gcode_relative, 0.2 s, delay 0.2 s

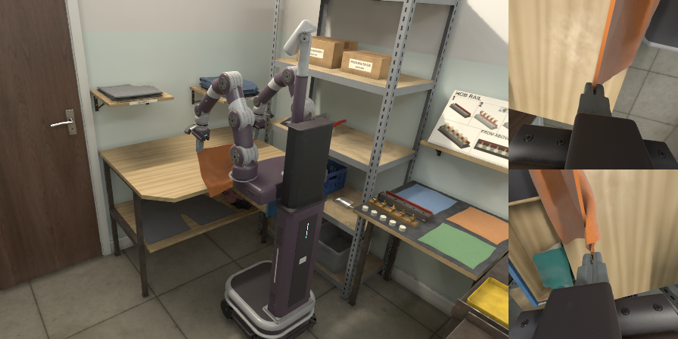R 410 -153 998, 14 0 -99, 99 1 14, 2. L 411 214 997, 15 0 -99, -99 0 -15, 3. Base. Camera -1127 1117 1744, 69 -58 -43, -62 -78 6

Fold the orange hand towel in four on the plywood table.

T1 G91 G1 X23.7 Y0.8 Z-14.4 A0.0 B0.0 C0.0 S0.0
T2 G91 G1 X24.0 Y-0.5 Z-14.4 A0.0 B0.0 C0.0 S0.0
